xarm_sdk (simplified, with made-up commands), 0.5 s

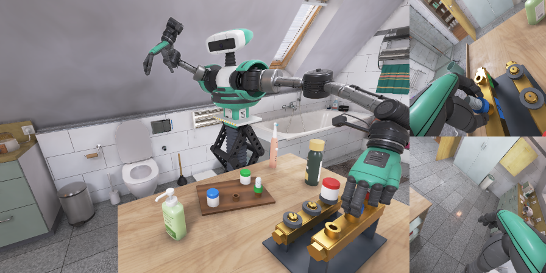R 429 32 1396, 0 0 -100, 100 0 0, 96, tips 15 -12 123, 21 106 124, 4 106 125, -13 107 122, -28 104 102. L 223 806 1073, 1 1 -100, -98 -19 -1, 29, tips 17 -24 125, 24 -68 125, 6 -68 126, -9 -41 57, -22 -41 51. Base. Camera 678 972 1393, -41 -85 -34, -89 46 -7
right.set_servo_cartesian([429.3, 32.1, 1395.8, -179.9, 0.1, 90.1])
right.set_gripper_position(850)
right.move_thumb(14.9, -12.0, 123.1)
right.move_index(21.1, 105.6, 124.2)
right.move_middle(3.9, 106.3, 125.3)
right.move_ring(-12.6, 106.7, 121.6)
right.move_little(-28.2, 104.3, 102.2)
left.set_servo_cartesian([223.2, 806.1, 1073.2, -179.5, 0.2, -79.1])
left.set_gripper_position(253)
left.move_thumb(16.6, -24.3, 124.8)
left.move_index(23.9, -68.1, 125.5)
left.move_middle(6.1, -67.7, 125.6)
left.move_ring(-9.5, -41.3, 56.5)
left.move_little(-21.7, -41.4, 51.4)
base.move(0.0, 0.0, 0.0)

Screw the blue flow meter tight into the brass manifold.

right.set_servo_cartesian([429.2, 31.6, 1395.8, -179.9, 0.1, 90.1])
left.set_servo_cartesian([223.3, 805.5, 1073.7, -179.5, 0.0, -79.9])
left.set_gripper_position(307)
left.move_thumb(15.6, -21.5, 124.8)
left.move_index(23.9, -71.1, 125.5)
left.move_middle(6.1, -72.2, 125.7)
left.move_ring(-9.9, -40.9, 60.4)
left.move_little(-21.7, -41.4, 54.4)
base.move(0.1, 0.1, 0.0)
